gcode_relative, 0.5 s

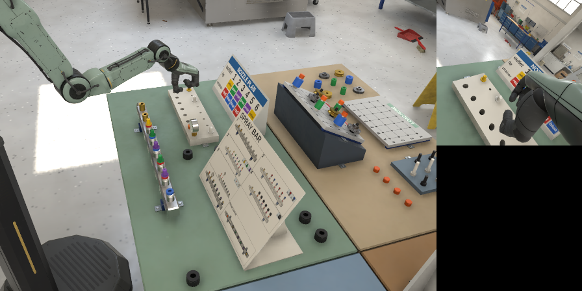R 695 -87 113, 5 0 -100, 99 -13 5, 12, tips 22 35 129, 23 78 130, 8 53 89, -13 48 79. Base. Camera -339 -1176 977, 60 52 -61, 67 -74 3

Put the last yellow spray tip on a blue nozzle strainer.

G91 G1 X85.4 Y68.7 Z-24.5 A0.0 B0.0 C0.0 S12.2
